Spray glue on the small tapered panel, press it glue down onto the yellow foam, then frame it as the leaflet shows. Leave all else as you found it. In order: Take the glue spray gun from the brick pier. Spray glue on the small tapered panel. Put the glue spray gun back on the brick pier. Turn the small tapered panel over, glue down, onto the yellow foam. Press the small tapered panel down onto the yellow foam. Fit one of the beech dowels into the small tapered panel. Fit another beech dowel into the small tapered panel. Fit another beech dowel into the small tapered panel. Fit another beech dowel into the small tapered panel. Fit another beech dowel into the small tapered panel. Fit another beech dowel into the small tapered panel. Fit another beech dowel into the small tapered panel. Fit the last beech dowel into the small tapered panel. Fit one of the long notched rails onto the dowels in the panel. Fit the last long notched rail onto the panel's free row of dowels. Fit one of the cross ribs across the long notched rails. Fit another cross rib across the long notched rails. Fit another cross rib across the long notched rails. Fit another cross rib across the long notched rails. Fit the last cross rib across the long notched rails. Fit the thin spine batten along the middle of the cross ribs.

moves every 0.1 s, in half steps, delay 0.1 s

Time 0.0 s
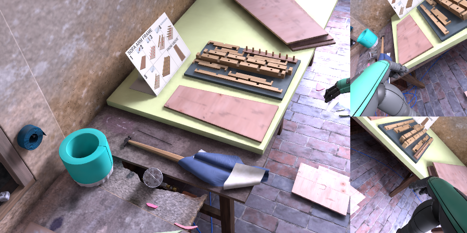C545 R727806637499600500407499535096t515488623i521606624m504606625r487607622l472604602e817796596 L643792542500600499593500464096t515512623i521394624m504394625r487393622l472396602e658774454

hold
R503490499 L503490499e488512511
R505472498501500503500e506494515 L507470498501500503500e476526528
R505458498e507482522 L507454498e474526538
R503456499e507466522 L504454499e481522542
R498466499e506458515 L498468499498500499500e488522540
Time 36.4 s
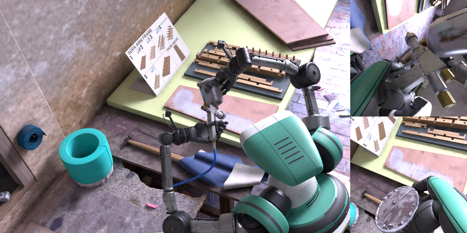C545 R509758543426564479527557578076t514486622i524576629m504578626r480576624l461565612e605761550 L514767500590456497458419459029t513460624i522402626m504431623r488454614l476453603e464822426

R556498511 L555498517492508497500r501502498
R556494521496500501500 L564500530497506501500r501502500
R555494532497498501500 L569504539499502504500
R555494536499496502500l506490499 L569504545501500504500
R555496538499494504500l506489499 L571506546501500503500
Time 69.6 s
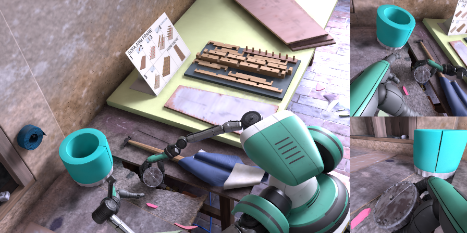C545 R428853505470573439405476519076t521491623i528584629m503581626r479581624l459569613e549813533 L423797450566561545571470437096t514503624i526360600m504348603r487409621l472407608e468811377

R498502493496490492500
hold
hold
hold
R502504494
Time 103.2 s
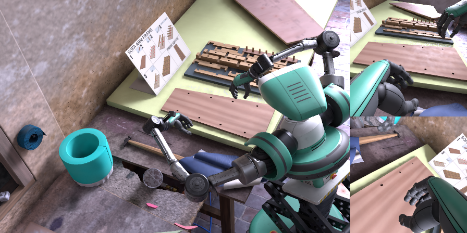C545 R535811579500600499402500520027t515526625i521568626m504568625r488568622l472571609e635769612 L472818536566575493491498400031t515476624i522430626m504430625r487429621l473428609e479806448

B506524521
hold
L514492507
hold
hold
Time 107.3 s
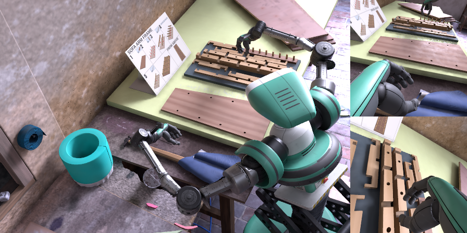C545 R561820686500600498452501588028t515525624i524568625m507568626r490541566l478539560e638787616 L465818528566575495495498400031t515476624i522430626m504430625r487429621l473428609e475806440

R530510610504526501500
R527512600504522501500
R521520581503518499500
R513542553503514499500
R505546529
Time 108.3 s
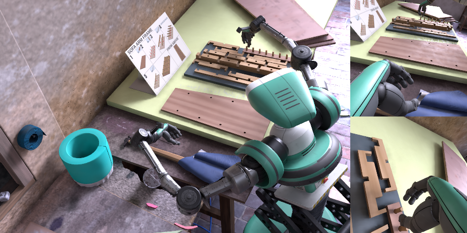C545 R569829714500600500473500596028t515526624i524568625m507568626r490541566l478539560e619792618 L465819528566575495495498400031t515476624i522430626m504430625r487429621l473428609e475806440

R498512495499500502500t500502500i500498500m500497499
R497522490t500505500i500496500m500494499
R496530492i500496500e517504500
R499530497t500504500i500496500m500495500
R498518499t500504500i500496500m500496500
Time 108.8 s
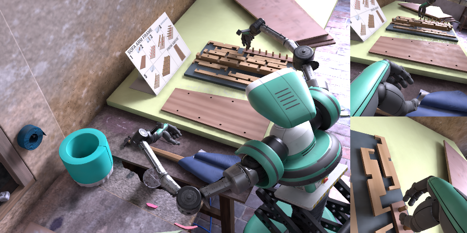C545 R569835713499600500473500596019t516530624i524565625m507563625r490541566l478539560e622793619 L465819528566575495495498400031t515476624i522430626m504430625r487429621l473428609e475806440

Ri500496500m500496500
R501498498t499504500i500495500m500495500
Rt499504500i500495500m500496500
Rt500504500i500495500m500495500
Rt500504500i500495500m500495500
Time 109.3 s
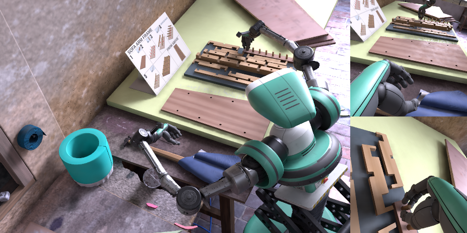C545 R568836712499600499473500596007t515535624i524558625m507556625r490541566l478539560e622793619 L465819528566575495495498400031t515476624i522430626m504430625r487429621l473428609e475806440

Rt500505500i500495500m500495500
Rt500499500m500501500
R500496500t500505498i499498499m499498499l501500499
R500484500t501508497i499497498m499497498r500500497l501500497
R500464500t501506498i499499499m500498499
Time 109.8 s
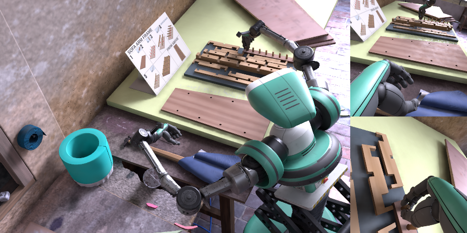C545 R568836713499600499473500596003t515537624i524555626m506554625r490541566l479539560e622793619 L465819528566575495495498400031t515476624i522430626m504430625r487429621l473428609e475806440

R496438494t501505499i499497499m500498499
R486422485500498500500r499500497l500500498
R461438459500492500500l500500498
R435468431500486500500r500500497e523478495
R421490416500482500500i499496498r500501498l500501498e527482495
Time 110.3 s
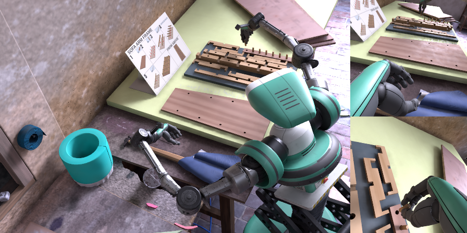C545 R563822707499600499469500595001t515538624i524556626m506553625r490541561l479539556e622787618 L465819528566575495495498400031t515476624i522430626m504430625r487429621l473428609e475806440

R418498413500482500500t501506498i499495498m500498499e514486496
R417502410500482500500r500501498e503492499
R415502409500482500500t501507498l500501498e492492497
R415500409497480501500r500501498e484492499
R415500409497480501500e475490498
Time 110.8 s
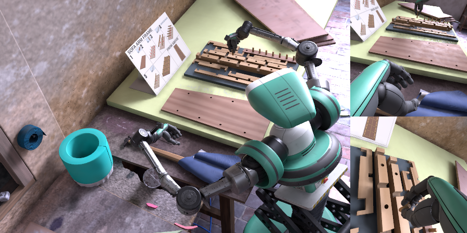C545 R541821684500600500454500589001t515538624i524555625m506553625r490542559l478541553e623784617 L465819528566575495495498400031t515476624i522430626m504430625r487429621l473428609e475806440

R416502412500482500500t500505499e470492496
R416502412500482500500t500504499i499496499l501500501e463490496
R416502412500482500500m500499500r500500501e458492494
R417500410500482500500e452492492
R417500410500482500500r500499501l500499501e447492488
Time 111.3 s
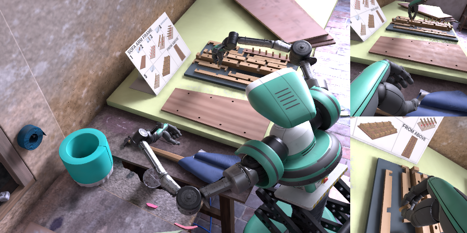C545 R518821661500600500440500580001t515538624i524555626m506553625r490542558l479541553e612782615 L465819528566575495495498400031t515476624i522430626m504430625r487429621l473428609e475806440

R416500412497482501500e444492485
R416500412497482501500e441492482
R417502410500482500500
R415502409502482501500
R414500411499482502500
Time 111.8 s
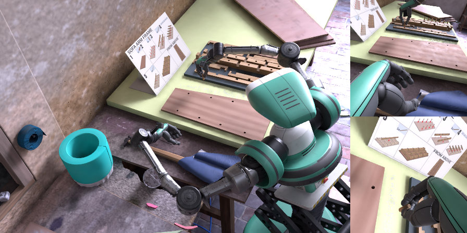C545 R496822638500600500428500569001t515538624i524555626m506553625r490541559l478540554e596781610 L465819528566575495495498400031t515476624i522430626m504430625r487429621l473428609e475806440

R417500410500482500500e430500463
R419500411500482500500e428498456
R417500410500482500500e426504449
R416502412499482502500e428512446
R424516419501482503500e433516447
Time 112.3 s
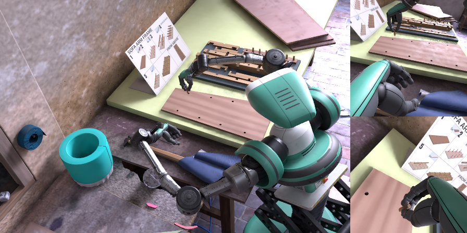C545 R474822615501600500417501556001t515538624i524555626m506553625r490541559l478540554e576782598 L465818528566575495495498400031t515476624i522430626m504430625r487429621l473428609e475806440

R436532429501486503500t501506498i499495498m500498499e445530456
R460550457500492500500t501507498i499494498m500497499l500501499e464544477
R484556484r500501499e488538498
R500538500
R502512501t501505499i499496499m500499500
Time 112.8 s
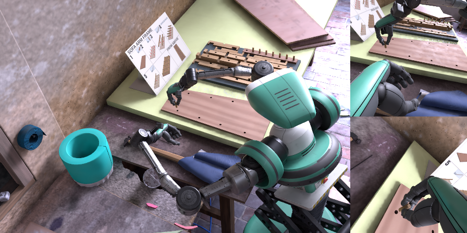C545 R462833603501600500413501549001t515538624i524555626m506552625r490542559l478541553e568790593 L465819528566575495495498400031t515476624i522430626m504430625r487429621l473428609e475806440

Rm500499499
Rr500500501l501499501
R500500500501500503500
R504506501506500506500
R506512502513500511500
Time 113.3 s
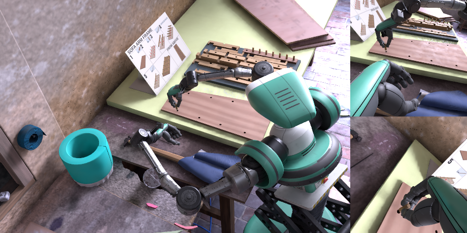C545 R462834603499600501413499549001t515538625i524555626m506553625r490542559l479540554e569790594 L465819528566575495495498400031t515476624i522430626m504430625r487429621l473428609e475806440

R506516502513500511500
R504516501509500510500
R503514499
R501512498
R501508498
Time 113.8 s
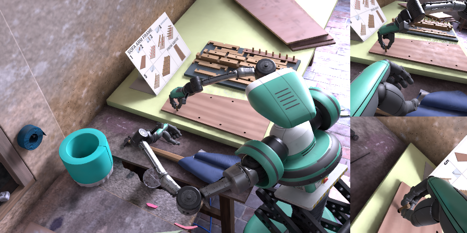C545 R463838604492599509414489549001t515538625i524555626m506553625r490542559l479540554e572790597 L465819528566575495495498400031t515476624i522430626m504430625r487429621l473428609e475806440

R500506500t500506498i499495498
R499504502500500500500t500507498
Rt500508497i499494498r500500499l500501499
R500504500t501508497i499495498
hold
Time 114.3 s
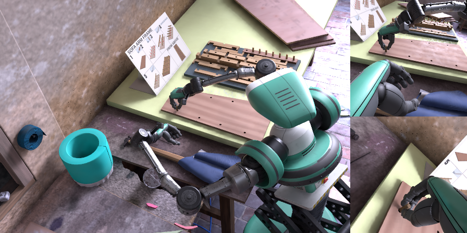C545 R463838604492599509414488549000t514538624i524554626m506552624r490542559l479541553e572790597 L465819528566575495495498400031t515476624i522430626m504430625r487429621l473428609e475806440

Ri498495498r499500499l500500499
R500496500
R500488500
R500488500t501506498m500499500
Rt501504499i499496498
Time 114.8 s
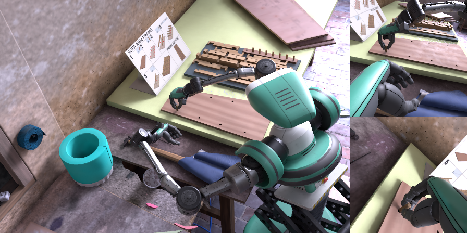C545 R463837604492599509414488549000t514539624i524555626m506552625r490542558l478541552e572790597 L465819528566575495495498400031t515476624i522430626m504430625r487429621l473428609e475806440

Rr500500501l501500501
Ri499495498
Rt501505499
R499498502492500497500
R500498506482500496500
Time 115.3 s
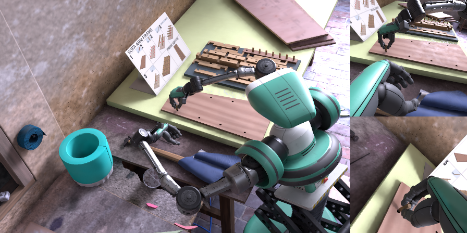C545 R463837604492599509414489549001t514538624i524555625m506552625r490542559l479541553e572790597 L465819528566575495495498400031t515476624i522430626m504430625r487429621l473428609e475806440

R500498506477500494500
R499498508479500495500
R499498504486500497500
hold
hold
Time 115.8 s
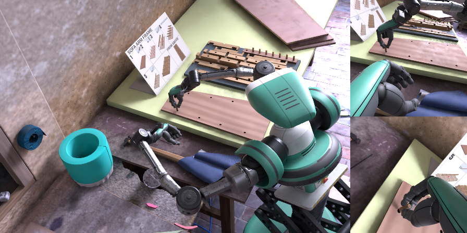C545 R463836604496600493413500550000t514538624i524555625m506552625r490542559l479541553e571793596 L465819528566575495495498400031t515476624i522430626m504430625r487429621l473428609e475806440

hold
R500500500499500496500
R500502500498500493500
R499506497
R500508500501500498500t502506498i499496499r500500501l500500501
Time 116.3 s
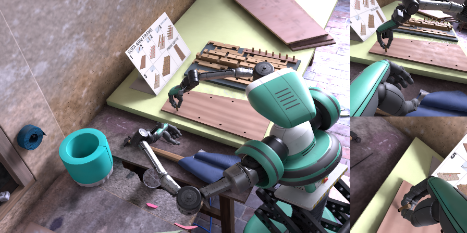C545 R463837604499600492413503550000t514538624i524555625m506552625r490542559l479541553e569793595 L465819528566575495495498400031t515476624i522430626m504430625r487429621l473428609e475806440

R502506501
hold
hold
hold
R500504500
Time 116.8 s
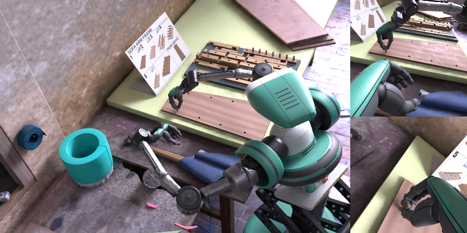C545 R463838604499600492413503550000t515539624i524555626m506552625r490542560l478541554e569793595 L465819528566575495495498400031t515476624i522430626m504430625r487429621l473428609e475806440

R500508500
hold
hold
hold
Rt501503499i499496499
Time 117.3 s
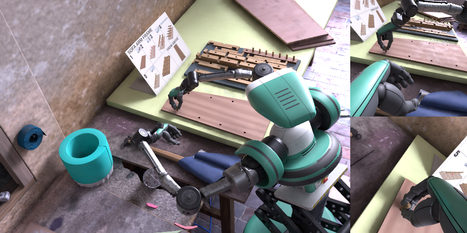C545 R463839604499600492413503550000t515538624i524555626m506552625r490542560l478541554e569794595 L465819528566575495495498400031t515476624i522430626m504430625r487429621l473428609e475806440

Rt500501500i500499500m500499500
Rt500499500i500501500m500501500
Rt500499500i500502500m500502500
Rt500498500i500502500m500503500
Rt500498500i500503500m500503500
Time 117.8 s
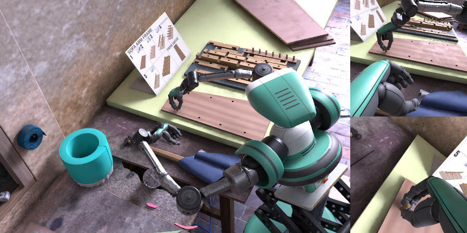C545 R463839604499600492413503550004t515536624i525557626m506554625r490542560l478541554e569794595 L465819528566575495495498400031t515476624i522430626m504430625r487429621l473428609e475806440

Rt500495500i500506500m500508500r500500501l500500501
Rt500489500i499510499m500512500r500499503l500500502
Rt500491500i499509499m500512500r500498503
Rr500498503l500500502
Rr500499503
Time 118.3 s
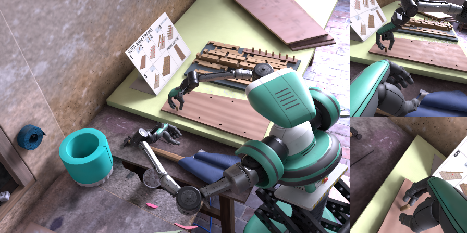C545 R463839604499600492413503550026t515526624i524568625m506568625r490540563l478541556e569794595 L465819528566575495495498400031t515476624i522430626m504430625r487429621l473428609e475806440

Rt500499500l500500502
Rr500500502
hold
R500496500l501499501
R500480500e498484495
R502458501
R508430507500502500500
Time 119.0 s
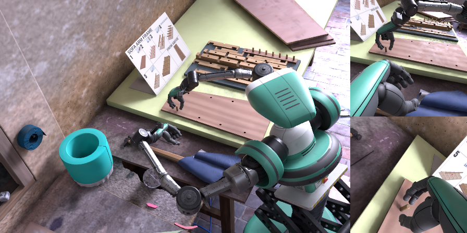C545 R462837605499600492413503550028t515526624i524568625m506568625r490540566l478540559e569791594 L465819528566575495495498400031t515476624i522430626m504430625r487429621l473428609e475806440

R519418517500504500500l500499501
R548436544501512498500
R577468571501518498500e568476555
R593490587501520498500e584480563
R597496588501522498500e591486557
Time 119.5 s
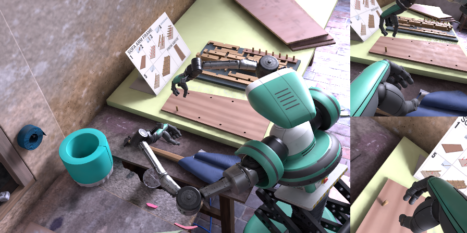C545 R474822615499600493418503558028t515526624i524568625m506568625r490540566l478539560e581784603 L465819528566575495495498400031t515476624i522430626m504430625r487429621l473428609e475806440

R597498586501522498500e585490548
R597498586503522499500
R597500588503522499500
R595498588501522498500
R595498588501522498500e571498520
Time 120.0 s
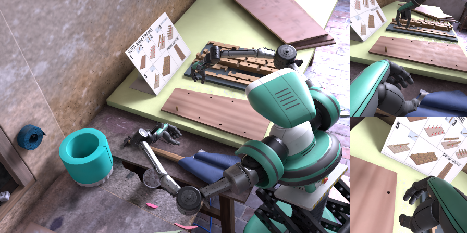C545 R500822638498600495432502573028t515526624i524568625m506568625r490540566l478539560e603784614 L465819528566575495495498400031t515476624i522430626m504430625r487429621l473428609e475806440

R595498588501522498500
R595496588501522498500
R595498586501520498500
R595498588503520499500e561508506
R595498588503522497500e550500502
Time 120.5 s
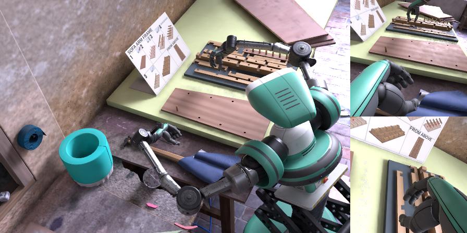C545 R525822660498600496447503585028t515526624i524568625m506568625r490540566l478539560e621786617 L465819528566575495495498400031t515476624i522430626m504430625r487429621l473428609e475806440

R595496586503522497500
R595498586503522499500
R597498588503522499500
R597498588501522498500e528506499
R595498586501522498500e522500499
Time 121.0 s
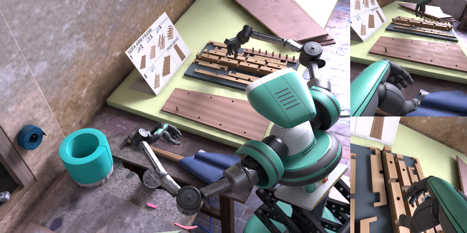C545 R550822683498600498465501594028t515526624i524568625m506568625r490540566l478539560e631788617 L465819528566575495495498400031t515476624i522430626m504430625r487429621l473428609e475806440

R595498586503522499500
R595500586503522499500
R588506581503520499500
R565528558503516499500
R537548534503510499500
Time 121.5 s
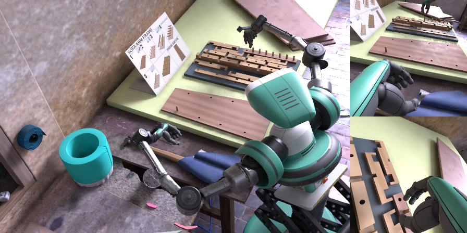C545 R574823705498600499483501599028t515526624i524568625m506569625r490540566l478539560e633790618 L465818528566575495495498400031t515476624i522430626m504430625r487429621l473428609e475806440

R516536516
R505514504
hold
hold
hold
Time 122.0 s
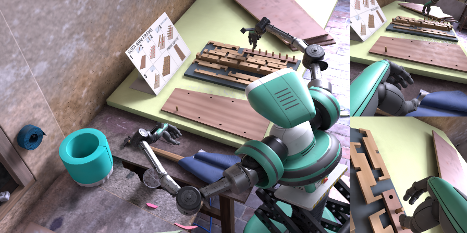C545 R577829708499600500486500599028t515526624i524568625m506569625r490540566l478539560e634792618 L465819528566575495495498400031t515476624i522430626m504430625r487429621l473428609e475806440

hold
R500514500t500505500i500496500m500496500
R500528500e505500498
R501536498t500505500m500496500e506506500
R499530497t500504500i500496500m500495500e506510500
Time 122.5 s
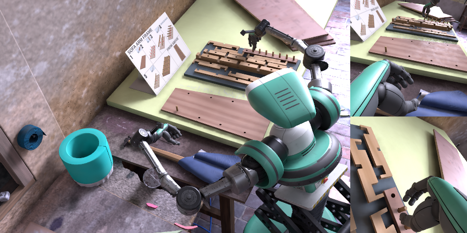C545 R577833708499600500486500599020t515530624i524565625m506565625r490540566l478539560e634792618 L465818528566575495495498400031t515476624i522430626m504430625r487429621l473428609e475806440

R501522498t500504500e501508503
Rt500504500i500496500m500495500
Rt500505500i500496500m500495500
Rt500505500i500496500m500495500
Rt500505500i500496500m500495500
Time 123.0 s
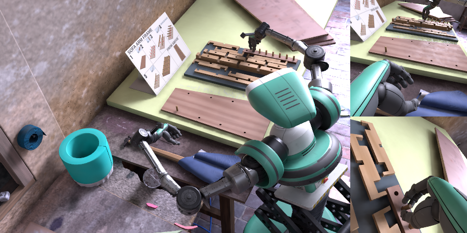C545 R577836708499600500486500599007t515536625i524559625m506557625r490540566l478539560e635793618 L465819528566575495495498400031t515476624i522430626m504430625r487429621l473428609e475806440

Rt500505500i500496500m500495500
Rt500502500i500496500m500495500
Rt500502499i500499500m500499499
R500496500t501507497i499498499m500499498r500501499l501500499
R500484500t501509497r500500497l501500497
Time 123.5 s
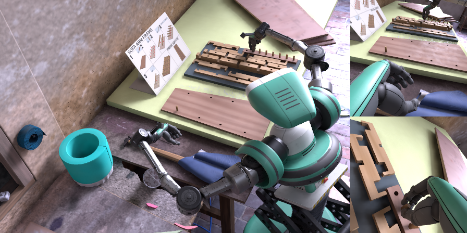C545 R577836708499600500486500599002t515538625i524557626m506554625r490540566l478539560e635793618 L465819528566575495495498400031t515476624i522430626m504430625r487429621l473428609e475806440

R500464500i499496499m500497499
R495438496t500504499i499496499m500498500r500500497
R485422488500496500500r500500497l500500498
R457440466500490500500l500501498
R428468446500486500500r500501498
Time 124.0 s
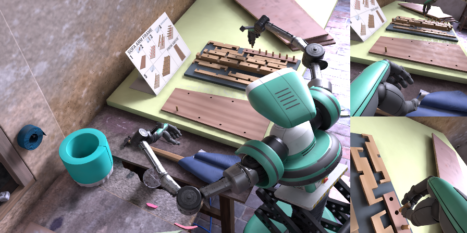C545 R573822705499600500483500598001t515539624i524557626m506554625r490540561l479539556e632789617 L465818528566575495495498400031t515476624i522430626m504430625r487429621l473428609e475806440

R407490432500484500500e485486499
R402498428500482500500t500506498m500498499r500501499l500501499e479486499
R403500426500482500500r500501499e475490500
R405500427500482500500l500501499e468492500
R405502427500480500500e462490500
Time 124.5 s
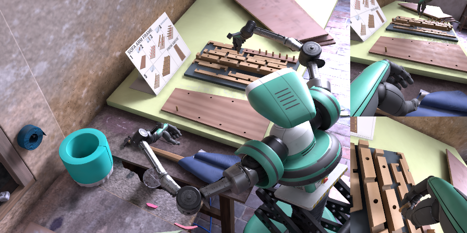C545 R548821687499600500468500595001t515540624i524557626m506554625r490541560l478541554e627786617 L465819528566575495495498400031t515476624i522430626m504430625r487429621l473428609e475806440

R403502426500480500500
R403504426498482499500
R402502428498482499500
R404500429500482500500e444494491
R405502427502480501500e438492489
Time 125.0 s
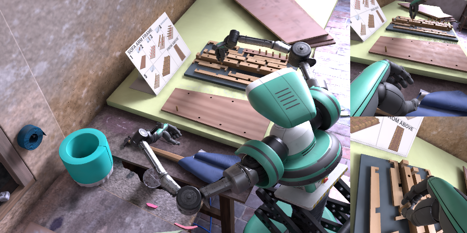C545 R522822668500600500452500588001t515540624i524557626m506554625r490541559l478541554e613785616 L465819528566575495495498400031t515476624i522430626m504430625r487429621l473428609e475806440

R405502427499480502500e435494486
R403500426499482502500e431494480
R405502427500482500500
R405500427500482500500
R405502427500482500500t501505499i499495498r500501499
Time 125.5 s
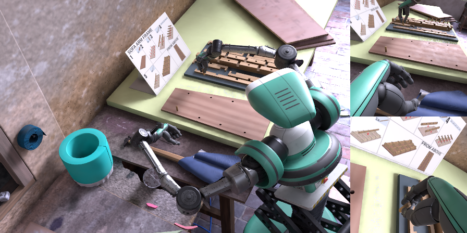C545 R497822649500600500438500578001t515540624i524557626m506554625r490541559l478541554e594784611 L465819528566575495495498400031t515476624i522430626m504430625r487429621l473428609e475806440

R406506429502482501500
R420522438501484503500t501506498l501500499e434510465
R438542451499488502500t501507497
R467556474r500500499
R488558492502498501500t501506498l500500499
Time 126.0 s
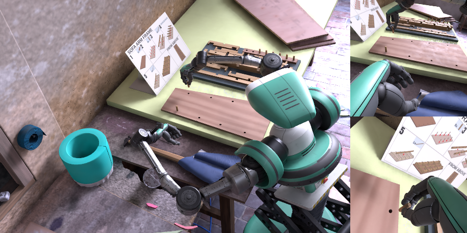C545 R478830635501600500429501570001t515540624i523557625m506554625r490542558l479541553e579789603 L465819528566575495495498400031t515476624i522430626m504430625r487429621l473428609e475806440

R500538500t501504499i500496499
R502514501m500499500r500500501l500499501
R500500500499500502500
Ri499497499
R502500501499500502500
